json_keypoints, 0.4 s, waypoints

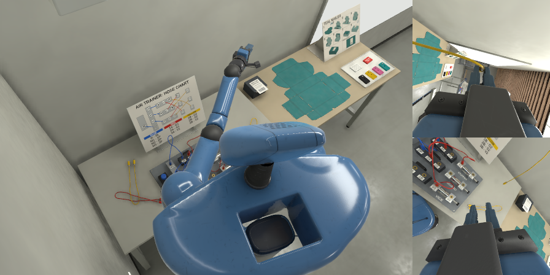R 434 -279 300, 60 30 -74, 79 -37 50, 22. L 772 -328 565, 70 -70 -12, 12 -6 99, 11. Base. Camera -262 286 1586, 49 -20 -85, -32 -95 4
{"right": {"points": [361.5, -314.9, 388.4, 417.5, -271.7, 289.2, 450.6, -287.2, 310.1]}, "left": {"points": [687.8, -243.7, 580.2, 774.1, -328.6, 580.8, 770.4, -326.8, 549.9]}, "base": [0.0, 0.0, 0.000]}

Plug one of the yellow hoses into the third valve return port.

{"right": {"points": [361.4, -314.9, 388.5, 417.4, -271.7, 289.3, 450.5, -287.2, 310.2]}, "left": {"points": [626.3, -205.5, 481.9, 713.0, -277.9, 440.1, 708.6, -270.1, 422.2]}}
